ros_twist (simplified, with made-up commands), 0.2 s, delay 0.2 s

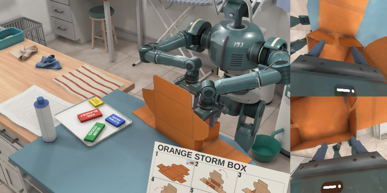R 387 -42 105, 12 -2 -99, -15 -99 0, 76. L 506 125 103, 1 0 -100, 99 -14 1, 85. Base. Camera 1574 720 1086, -63 -55 -55, -64 77 -4

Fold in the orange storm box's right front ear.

right_twist: {linear: {x: 0.000, y: -0.003, z: 0.028}, angular: {x: 0.00, y: 0.00, z: 0.00}}
right_gripper: {position: 0.076}
left_twist: {linear: {x: 0.000, y: 0.000, z: 0.000}, angular: {x: 0.00, y: 0.00, z: 0.00}}
left_gripper: {position: 0.086}
cmd_vel: {linear: {x: 0.000, y: 0.000}, angular: {z: 0.00}}
